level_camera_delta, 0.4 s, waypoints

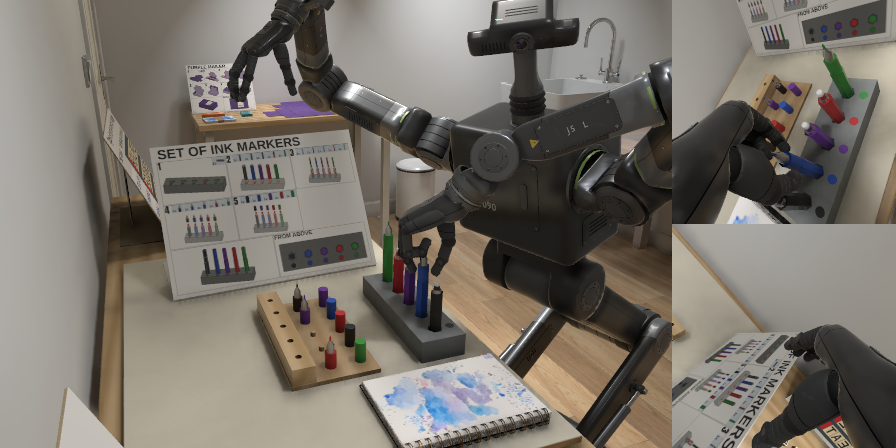R -139 164 1188, 0 100 0, -81 0 -58, 96, tips 15 -12 123, 21 106 124, 4 106 125, -13 107 122, -28 104 102. L 135 398 865, 0 100 1, 94 0 -35, 11, tips 15 -28 124, 16 -66 126, 6 -44 74, -10 -40 66, -21 -39 60. Base. Camera 536, -1 35 94, 100 2 0

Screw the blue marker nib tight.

R500500500500500500500 L500500500500451499500t500500500i501501500m500500499r500500500l500500500 B500500500
